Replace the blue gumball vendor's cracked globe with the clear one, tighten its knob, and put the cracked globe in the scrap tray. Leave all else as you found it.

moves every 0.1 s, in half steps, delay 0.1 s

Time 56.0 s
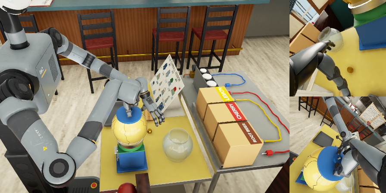C539 R484677441500600500503500600014t516525607i526566609m506545564r486543556e437648344 L507738493500600500435500576096t517535608i532372608m506371610r480371606e414666544

R500494498 Lt500492506i499507505m500506504r501506504
R500484498 Lt500495503i499506504m500506504r501505504
R500464500 Lm500503502
R500442498 L498494498500500498500
R501420496 L491472493497498492500t500499501
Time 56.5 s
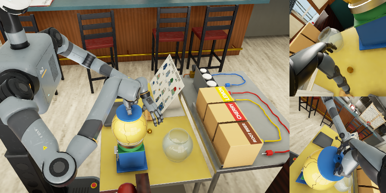C539 R484671441500600500502500600014t514525607i526566609m506545564r486543556e438647344 L507738493500600500435500576096t517526616i530383617m506382618r481382615e414666544

R500408488 L482448486494496483500t500499500
R499418458500504500500 L475422477491494477500t500499500
R502440426500508500500t507520491 L472406468489492472500
R502462404500508500500 L473398462489494472500t499498501i500503501m500502500
R504478394500508500500 L475398458491496477500t500499500i500501500m500501500
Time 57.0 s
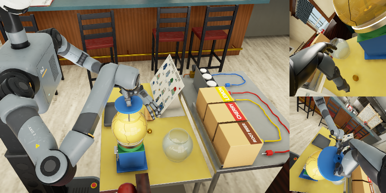C539 R485652430501600500506500600014t515525607i526567609m506545564r486543556e438638339 L503720487519598494432518571096t517524616i530384617m506383619r481383616e402667549

R506492394500508502500 L479400457492498481500i500499500m500499500
R505500396498506502500 L482402455494500483500m500499500
R503506396498506502500 L484402454496502487500
R503508396500508502500 L482402451499504494500
R501510395500508502500 L481404447502506500500
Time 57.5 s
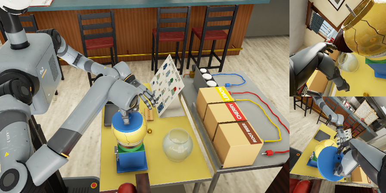C539 R485650401501600501513499599014t516525607i526567610m506545564r486543556e421634327 L499693475534593489436532570096t517522617i530383618m506383619r481383616e395669549

R502512393498506502500 L477408443503510504500
R504510394498506502500 L476412438505512509500
R505506398498506502500 L474416436508514515500
R505502414 L470420434510518519500
R504500436500504500500i498478486 L465424429509520523500e600468460
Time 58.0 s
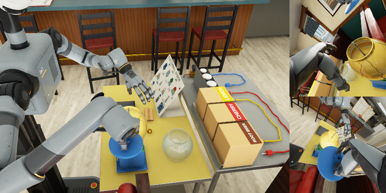C539 R486652374500600501519499598014t516525607i526567610m506545564r486543556e406633321 L492669459525596491441523577096t517522617i530384618m506383619r481383616e411665546

R500500466 L461430426511520526500
L459442428511520526500
R500500500498500502500 L465470443507516521500
L476496465504510515500
R500498502 L488502484
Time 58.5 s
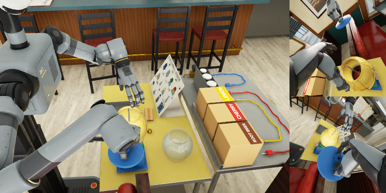C539 R486653367500600500520500598014t516525607i526567610m506545564r486543556e404633321 L481656442504600497452505588096t517522617i530384618m506383619r481383616e435656534

hold
hold
hold
L502526500
L504556499
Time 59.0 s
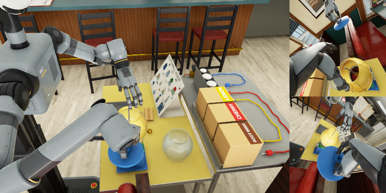C539 R486652368500600500520500598014t516525607i526567610m506545564r486543556e404633321 L481657440502600497453504588096t517522617i530384618m506383619r481383616e436656533

L504578499
L502586500
L500574500
L500552500
L500536500
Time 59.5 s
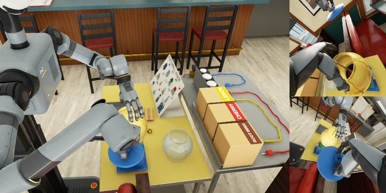C539 R486652368500600500520500598014t516525607i526567610m506545564r486543556e404633321 L481676440502600497453504588096t517522617i530384618m506383619r481383616e428662535

L500528500
L500514500
Rt505520492
hold
L498500500
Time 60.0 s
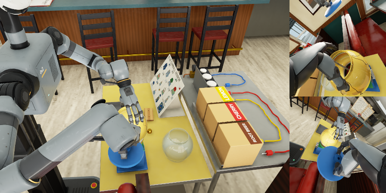C539 R486653368500600500520500598014t516525608i526567610m506545564r486543556e404633321 L481681440502600497453504588096t517522617i530384618m506383619r481383616e426664535

Lt500497502i499505503m500503502r500505502
L498500504t500492505i499510506m500508505r501510505
L497500506t500489505i499513506m500512505r501513505
Lt500494503i499514504m500512504r501511503
Lt500498501i500501501m500511502r501510501
L500502502500500502500t500485504i500505502m500501500r500501500
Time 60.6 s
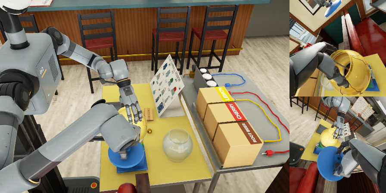C539 R486653368500600500520500598014t516525608i526567610m506545564r486543556e404633321 L481681441502600497453504588096t517516620i529393623m506393624r482396621e425664536

Lt500467506i499513504m500503500
Lt501456505i498523505m500508501r500497500
Li498523505m500510501
Lt502461503i498524505m500512501
Lt503461503i498524505
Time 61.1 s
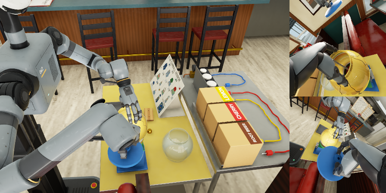C539 R486652368500600500520500598014t516525608i526567610m506545564r486543556e404633321 L481681441502600496453504588096t516513622i529392622m506392623r482397621e425664536

Li498524505
hold
hold
L500478502
L500448502
L502414500
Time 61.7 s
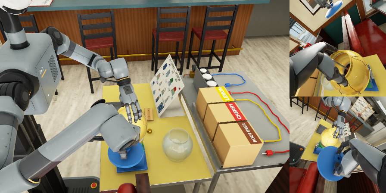C539 R486653368500600500520500598014t516525608i526567610m506545564r486543556e404633321 L481680441501600496453504588096t516513622i529392622m506392623r482397621e426664536

L498392500
L496384499t505461503
L498386500
L498388500e549456476
Rt506520492i498478485 L500388500
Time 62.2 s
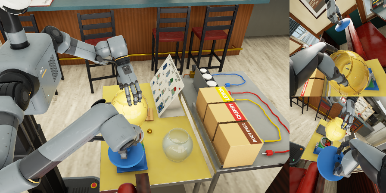C539 R486652368500600500520500598014t516525608i526567610m506545564r486543556e404633321 L481650441502600497453504588096t517512622i529392623m506392623r482397621e438654533

L499388504
L498394514
L496426548
L497462584500502500500e481486550
L496500606e453500581
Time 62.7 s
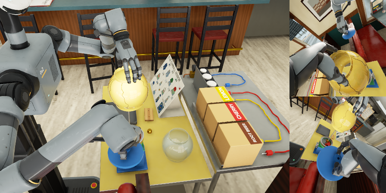C539 R486653367500600500520500598014t518525608i526566609m506545564r486543556e404633321 L481626447501600496453504588096t517512622i529392623m506392623r482397621e447641529

L496524612
L496540606
L495550598502502502500
L494558590
L491564586502502502500
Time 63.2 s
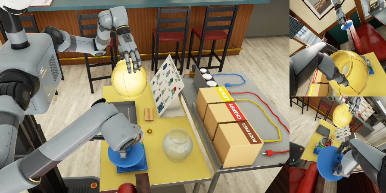C539 R486652368500600500520500598014t518525608i526566609m506545564r486543556e404633321 L480634475501600496455504589096t517512622i529392623m506392623r482397621e431647547

L489570585502502500500
L487574583502502500500
L484574581502502500500
L480576576e414536507
L477578572500502500500
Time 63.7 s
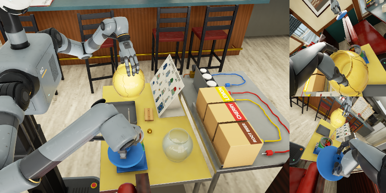C539 R486652368500600500520500598014t518525608i526566609m506545564r486543556e404633321 L477654498501600496456504590096t517512622i529392623m506392623r482397621e407657556

L475578569500504500500
L473578571
L468580573502502500500
L464578574502502500500
L462576574502502500500t504462503i498525505m499512501
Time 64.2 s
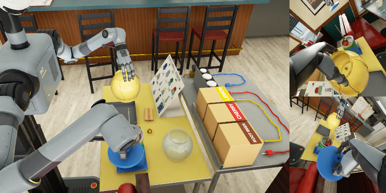C539 R486653368500600500520500598014t518525608i526566609m506545564r486543556e404633321 L469676517501600496458504591096t517512622i529392623m506392623r482397621e384664555

R498498500 L461576572500502498500
L459580567500502498500
L463590550502502500500
L470598528502502500500
Rt503521492 L483588510
